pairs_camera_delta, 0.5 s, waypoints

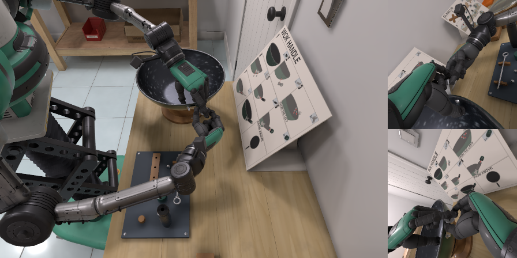R 27 -51 666, -26 -78 57, 93 -4 37, 11, tips 16 29 125, 15 64 125, 7 45 63, -10 43 56, -22 42 51. L 1 -62 679, 17 73 66, -69 -39 61, 54, tips 15 0 124, 15 -96 125, 6 -43 74, -10 -40 65, -22 -39 60. Base. Camera 646, -1 -62 -78

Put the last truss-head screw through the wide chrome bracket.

R: position x=+0 y=+0 z=+0 rotation rx=+0.0 ry=-0.1 rz=+0.0 grip=-11 thumb thumb_x=+5 thumb_y=+37 thumb_z=-17 index index_x=+7 index_y=-36 index_z=-18 middle middle_x=+0 middle_y=+0 middle_z=+0 ring ring_x=+0 ring_y=+0 ring_z=+0 little little_x=+1 little_y=-1 little_z=+1 | L: position x=+0 y=+0 z=+0 grip=-14 thumb thumb_x=+0 thumb_y=-7 thumb_z=+0 index index_x=+0 index_y=+11 index_z=+0 middle middle_x=+0 middle_y=+0 middle_z=+0 ring ring_x=+0 ring_y=+0 ring_z=+1 little little_x=+1 little_y=+0 little_z=+1 | base forward=+0 left=+0 turn_left=+0.0
